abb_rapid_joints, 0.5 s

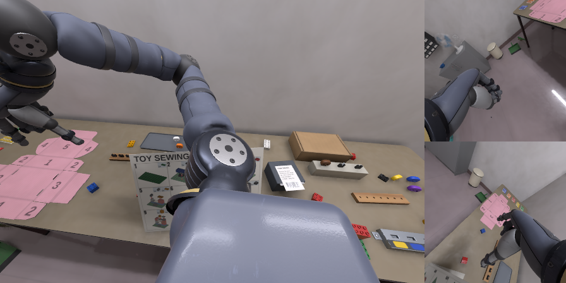R joints 107 68 -71 124 88 -90 48, 447 -249 379, 0 0 -100, 99 16 0, 72, tips 15 -13 123, 15 106 124, 6 43 75, -10 40 66, -22 39 59. L joints 137 93 -108 132 85 -85 40, 398 359 321, 0 0 -100, -100 0 0, 0, tips 15 -41 124, 23 -50 125, 6 -49 125, -10 -41 60, -22 -40 55. Torso joints 630. Base. Head -82 46. Camera 61 -80 603, 9 -69 -72, -99 -13 0
T_ROB_R: MoveAbsJ [107.1,67.7,-71.0,124.2,87.6,-90.0,47.9], vmax, fine, tool0;
T_ROB_R: g_MoveTo 72.4;
T_ROB_R: Set_thumb [14.6,-12.6,122.8];
T_ROB_R: Set_index [15.4,106.1,123.5];
T_ROB_R: Set_middle [6.0,43.3,74.5];
T_ROB_R: Set_ring [-10.3,40.2,65.8];
T_ROB_R: Set_little [-21.8,39.0,59.2];
T_ROB_L: MoveAbsJ [137.5,93.0,-107.6,132.3,84.7,-85.0,39.7], vmax, fine, tool0;
T_ROB_L: g_MoveTo 0.0;
T_ROB_L: Set_thumb [15.0,-41.2,123.5];
T_ROB_L: Set_index [23.4,-50.0,125.2];
T_ROB_L: Set_middle [5.9,-49.5,124.6];
T_ROB_L: Set_ring [-9.8,-41.1,60.2];
T_ROB_L: Set_little [-21.6,-40.3,54.8];
Set_torso [630.1];
Set_base [0.0,0.0,0.0];
Set_head [-82.4,45.8];

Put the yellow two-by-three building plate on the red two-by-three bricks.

T_ROB_R: MoveAbsJ [104.5,70.9,-71.6,123.7,86.0,-87.1,44.3], vmax, fine, tool0;
T_ROB_R: g_MoveTo 57.9;
T_ROB_R: Set_thumb [14.6,-0.7,124.8];
T_ROB_R: Set_index [14.4,93.6,125.0];
T_ROB_R: Set_middle [6.0,43.3,74.4];
T_ROB_R: Set_ring [-10.3,40.1,65.8];
T_ROB_R: Set_little [-21.2,39.3,58.9];
T_ROB_L: MoveAbsJ [137.5,92.8,-107.5,132.4,84.7,-85.1,39.9], vmax, fine, tool0;
T_ROB_L: Set_thumb [15.1,-43.5,122.7];
T_ROB_L: Set_index [23.4,-48.7,125.0];
T_ROB_L: Set_middle [6.1,-48.5,124.0];
T_ROB_L: Set_ring [-9.9,-41.1,59.5];
T_ROB_L: Set_little [-20.7,-40.2,54.2];
Set_base [0.2,0.0,0.0];
Set_head [-83.1,45.8];
